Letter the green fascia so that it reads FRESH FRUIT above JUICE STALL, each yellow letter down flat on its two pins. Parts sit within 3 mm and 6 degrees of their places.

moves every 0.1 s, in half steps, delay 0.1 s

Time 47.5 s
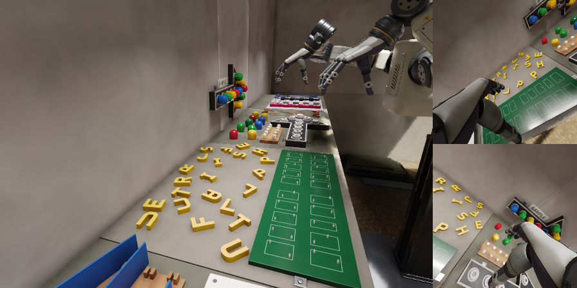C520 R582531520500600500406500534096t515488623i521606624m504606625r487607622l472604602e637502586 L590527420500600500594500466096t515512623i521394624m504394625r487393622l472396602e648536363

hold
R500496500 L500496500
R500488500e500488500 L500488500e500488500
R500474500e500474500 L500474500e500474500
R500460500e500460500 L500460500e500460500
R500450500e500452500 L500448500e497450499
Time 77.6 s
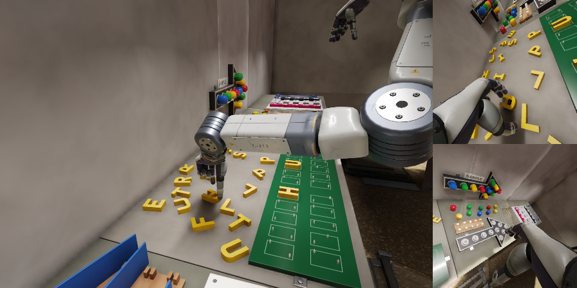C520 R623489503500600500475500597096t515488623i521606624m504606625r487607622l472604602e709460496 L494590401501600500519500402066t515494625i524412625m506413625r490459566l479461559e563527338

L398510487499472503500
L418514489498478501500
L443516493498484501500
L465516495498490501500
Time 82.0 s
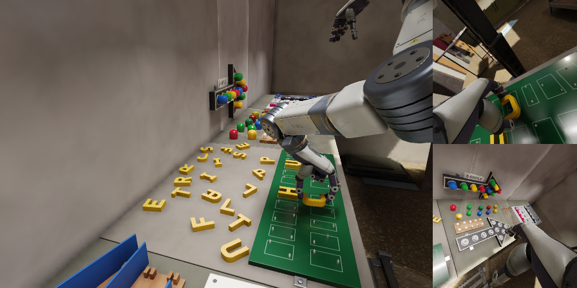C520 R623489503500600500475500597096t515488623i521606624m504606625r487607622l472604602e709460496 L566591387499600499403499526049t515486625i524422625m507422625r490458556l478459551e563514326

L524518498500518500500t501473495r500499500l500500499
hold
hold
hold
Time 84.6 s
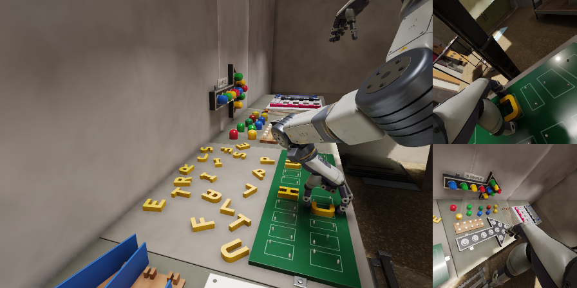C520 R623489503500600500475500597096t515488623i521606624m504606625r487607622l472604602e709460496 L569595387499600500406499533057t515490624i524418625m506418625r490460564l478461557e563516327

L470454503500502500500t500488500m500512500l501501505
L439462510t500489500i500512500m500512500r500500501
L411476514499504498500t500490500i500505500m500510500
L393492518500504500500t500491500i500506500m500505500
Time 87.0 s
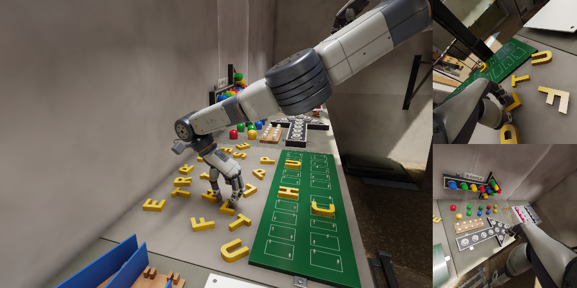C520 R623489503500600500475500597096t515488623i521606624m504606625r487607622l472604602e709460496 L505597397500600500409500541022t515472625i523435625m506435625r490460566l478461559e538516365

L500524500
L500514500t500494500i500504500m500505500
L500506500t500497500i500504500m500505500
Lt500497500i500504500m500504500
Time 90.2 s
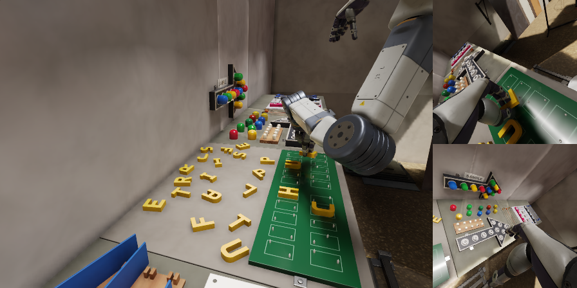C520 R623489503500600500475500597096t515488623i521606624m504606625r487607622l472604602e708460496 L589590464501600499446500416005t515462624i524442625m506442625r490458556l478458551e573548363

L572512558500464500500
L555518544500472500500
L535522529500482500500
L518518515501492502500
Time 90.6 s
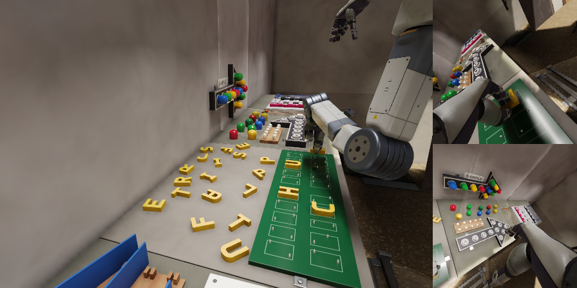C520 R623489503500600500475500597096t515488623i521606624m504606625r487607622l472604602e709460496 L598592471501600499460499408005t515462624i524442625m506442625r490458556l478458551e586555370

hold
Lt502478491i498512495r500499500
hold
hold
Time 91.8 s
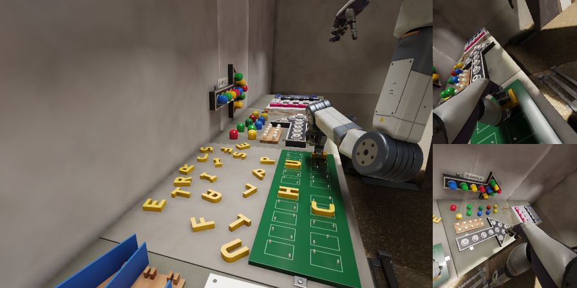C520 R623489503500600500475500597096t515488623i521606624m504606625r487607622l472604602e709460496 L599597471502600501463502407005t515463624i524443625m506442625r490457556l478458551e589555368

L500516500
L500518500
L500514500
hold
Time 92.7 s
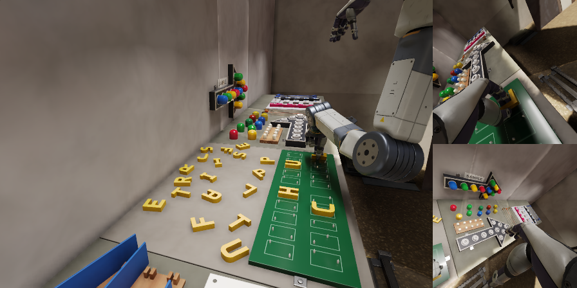C520 R623489502500600500475500597096t515488623i521606624m504606625r487607622l472604602e709460496 L599598471502600502463502407006t514463624i524442625m506442625r490457556l478458551e589555368

L500504500t500504500i500496500m500496500
hold
L499500498
L499490498t500503501
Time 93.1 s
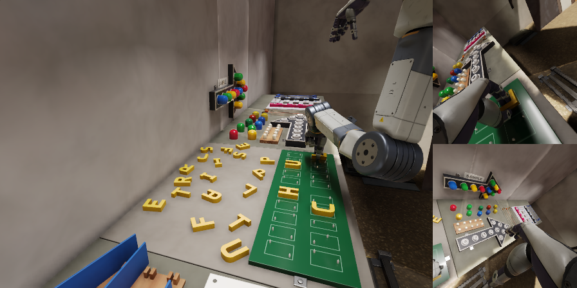C520 R623489503500600500475500597096t515488623i521606624m504606625r487607622l472604602e709460496 L599598471503600501463502407012t514466623i524438625m506438625r490457556l478458551e589555368

L497478499t500509501i500495500m500495500r500501502l500501501
L485460506t500516500i500486500m500486500r500503503l500502504
L466452513501500502500t501514500r500504505l501502506
L432458523500498504500r500501506l500500504e463494528
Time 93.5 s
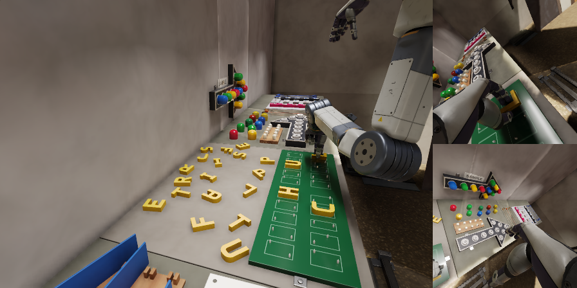C520 R623489503500600500475500597096t515488623i521606624m504606625r487607622l472604602e709460496 L596592472502600502463502407037t515479624i524427625m506427625r490460559l478460554e586554369

L405476531500498504500r500500505l501500502e454492536
L388490538500496504500l500500502
L384498539500498504500r500500502
L384502539501496506500r500500502
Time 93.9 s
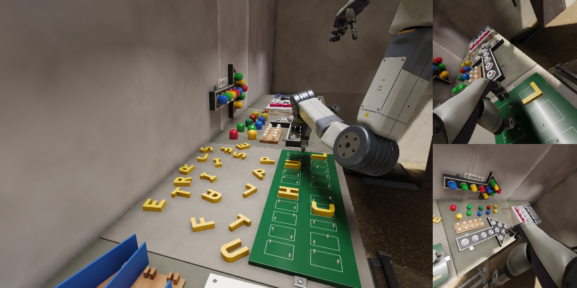C520 R623489503500600500475500597096t515488623i521606624m504606625r487607622l472604602e709460496 L580589478500600502465501406043t515483624i524424625m506424625r490460564l478460557e577552376

L386502538r500500502l501500502
L387502537503496505500
L386502538501498506500
L386502538501498506500l500501501e464476553
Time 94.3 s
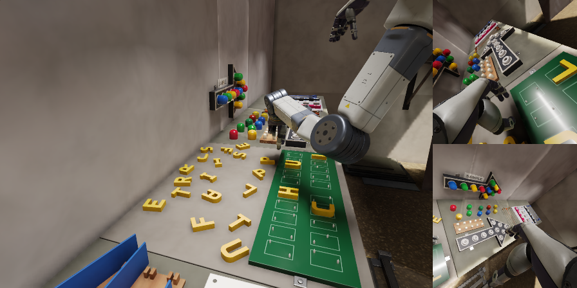C520 R623489503500600500475500597096t515488623i521606624m504606625r487607622l472604602e709460496 L558589485497600503467501406043t515483624i524424625m506424625r490460566l479460559e567548385

L386502538501498506500
L386502538501496506500
L386504538501496506500
L387504539501496506500
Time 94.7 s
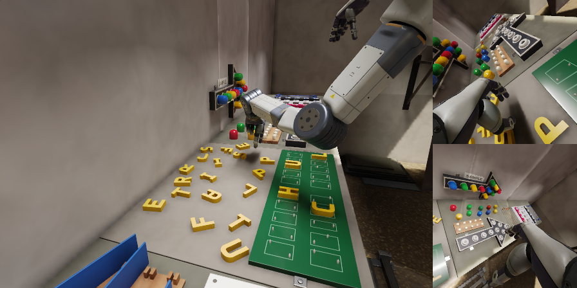C520 R623489503500600500475500597096t515488623i521606624m504606625r487607622l472604602e709460496 L536590493493600503468501405043t515483624i524424625m506424625r490460566l478461560e560542397

L389506536
L401510531500498504500
L415514528500498504500
L440518520500498504500
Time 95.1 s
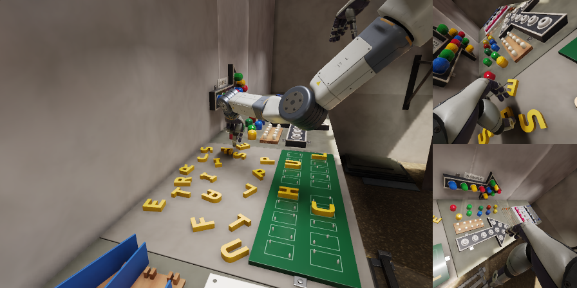C520 R623489503500600500475500597096t515488623i521606624m504606625r487607622l472604602e709460496 L514591501490599503470500405043t515483624i524424625m506424625r490460566l478461560e555533412

L463516512502498503500
L484512504
hold
L500502500
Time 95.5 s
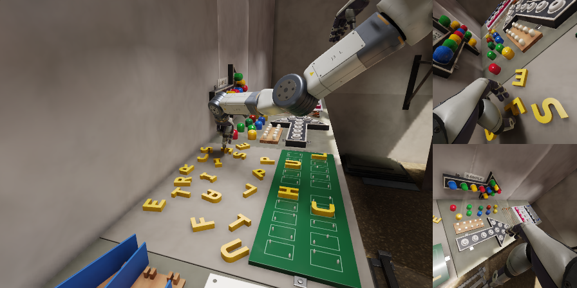C520 R623489503500600500475500597096t515488623i521606624m504606625r487607622l472604602e709460496 L509594502489599504470501405043t515483624i524424625m506424625r490460566l478461560e554529417

hold
hold
hold
L501512502
L503524501498500501500
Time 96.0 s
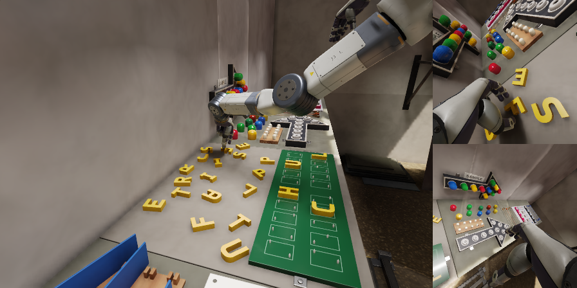C520 R623489503500600500475500597096t515488623i521606624m504606625r487607622l472604602e709460496 L509594502489599504470500404043t515483624i524424625m506424625r490460566l478461560e554529417

L504532502
L501530502t500494500i500505500m500505500
L501524502t500488500i500511500m500511500
L498514501i500511500m500511500
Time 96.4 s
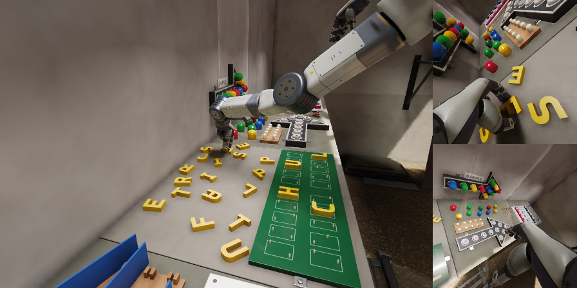C520 R623489503500600500475500597096t515488623i521606624m504606625r487607622l472604602e709460496 L509599503488599503470500405038t515480624i524427625m506427625r490460566l478461560e556528421

Lt500498500i499501500m500501500
Lt501489497i499503499m500502498r500500498l501499498
Lt502479493i498507497m500507496r500500497
Lt502477493i499511497m500510496l501500497
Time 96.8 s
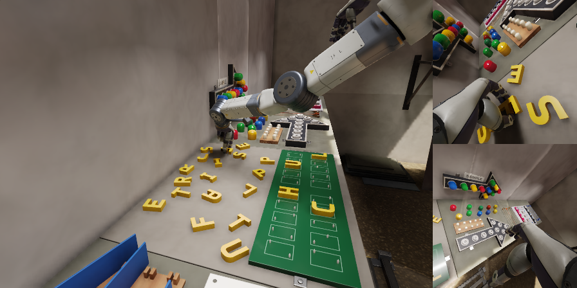C520 R623489503500600500475500597096t515488623i521606624m504606625r487607622l472604602e709460496 L509600503488599503470500404028t515474624i524431625m506431625r490460565l479461559e556528421

Lt502477493i499513497m500512496r500500497l501500497
L500496500r500500497
L500486500r500500497l500500498
L500468496500498500500r500500497l500500498
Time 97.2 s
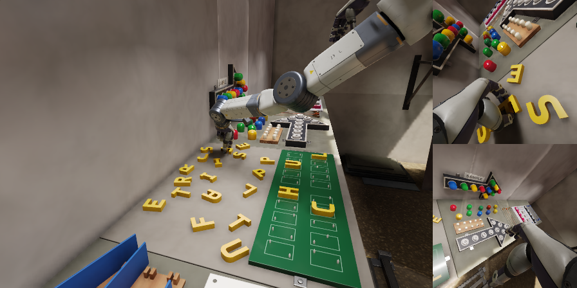C520 R623489503500600500475500597096t515488623i521606624m504606625r487607622l472604602e709460496 L509600503488599503470500404027t515474624i524432625m507432624r490460561l479460555e555528421

L501448486500492500500
L506444462500478500500r500499497l500499498
L512454433500462500500
L517470409500448500500
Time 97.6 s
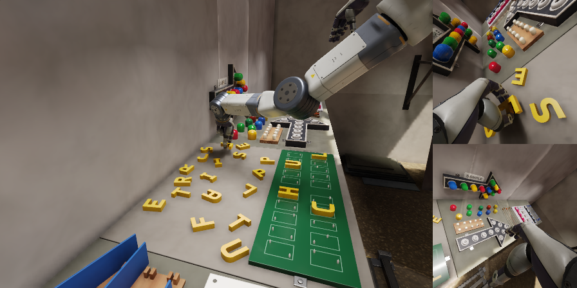C520 R623490503500600500475500597096t515488623i521606624m504606625r487607622l472604602e709460496 L510591499488599502479499402027t515474624i524432625m507432624r490460558l479460553e555535406

L518484395502438499500r500499498l500499498e530552368
L519494388502432499500e547550376
L520500382501428497500e564548390
L519500381499428498500r499498499e573544406
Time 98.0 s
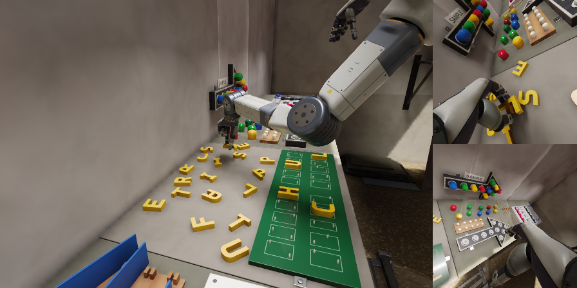C520 R623489503500600500475500597096t515488623i521606624m504606625r487607622l472604602e709460496 L513589478488599498519500402027t515474624i524432625m507432624r490459556l478459551e562544382

L519500381499426498500
L518500382500428500500
L517500380500426500500
L518502379497428499500
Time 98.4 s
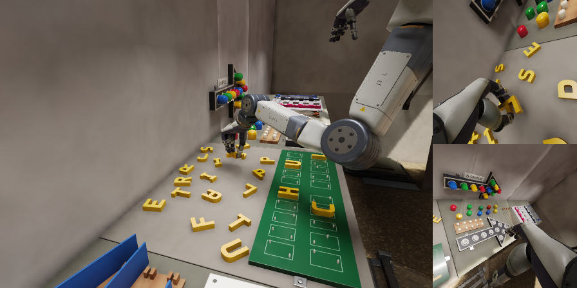C520 R623489503500600500475500597096t515488623i521606624m504606625r487607622l472604602e709460496 L517588452491599493566501425027t515474624i524432625m507432624r490457556l478459551e578551367

L518504379497428499500
L519504381499428498500
L519504381499428498500e565502461
L521504380499428498500e533486440
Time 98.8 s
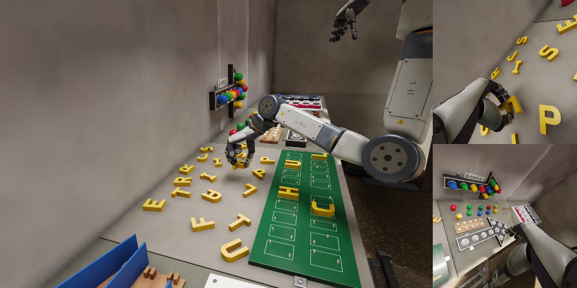C520 R623489503500600500475500597096t515488623i521606624m504606625r487607622l472604602e709460496 L520588429496599490593500464027t515474624i524432625m507432624r490457556l478459551e595555361

L518504379497428499500e513476430
L518504382499428498500e514478439
L518504382499428498500e520480450
L519504381499428498500e514478448
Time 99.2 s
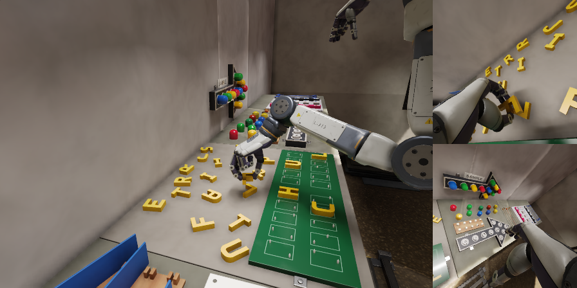C520 R623489503500600500475500597096t515488623i521606624m504606625r487607622l472604602e709460496 L523588409501599489600500505027t515474624i524432625m507432624r490457556l478459551e598550348

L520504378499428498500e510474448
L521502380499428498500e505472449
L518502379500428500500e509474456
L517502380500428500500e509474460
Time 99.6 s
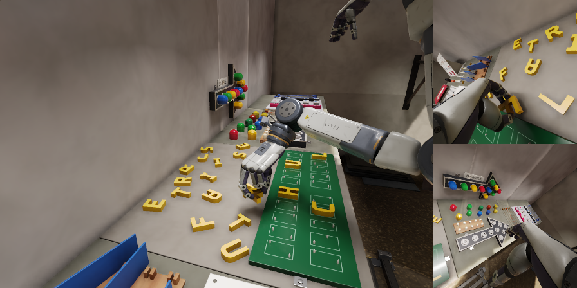C520 R623489503500600500475500597096t515488623i521606624m504606625r487607622l472604602e709460496 L527589386506599491587499550027t515474624i524432625m507432624r490457556l478459551e600545338

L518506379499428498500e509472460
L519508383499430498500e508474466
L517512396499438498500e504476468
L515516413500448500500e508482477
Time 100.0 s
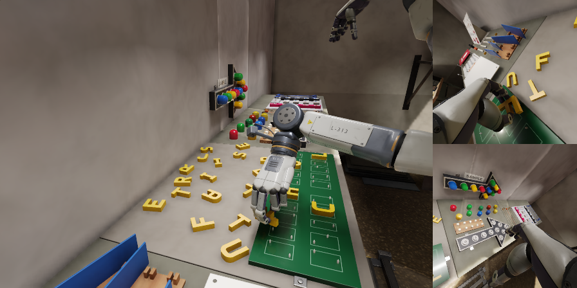C520 R623489503500600500475500597096t515488623i521606624m504606625r487607622l472604602e709460496 L530590363509599495555499584010t516463621i523438624m507438623r490457556l478459551e602540331

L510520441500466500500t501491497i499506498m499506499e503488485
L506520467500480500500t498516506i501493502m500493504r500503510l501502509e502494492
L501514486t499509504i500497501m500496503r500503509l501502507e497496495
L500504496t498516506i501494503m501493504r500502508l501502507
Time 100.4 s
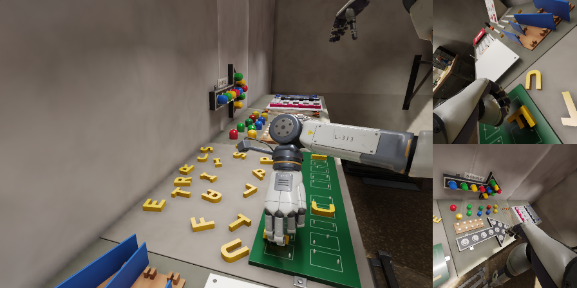C520 R623489503500600500475500597096t515488623i521606624m504606625r487607622l472604602e709460496 L531593353510599497535499594008t516462622i523439624m506439624r490460563l479461557e603538329

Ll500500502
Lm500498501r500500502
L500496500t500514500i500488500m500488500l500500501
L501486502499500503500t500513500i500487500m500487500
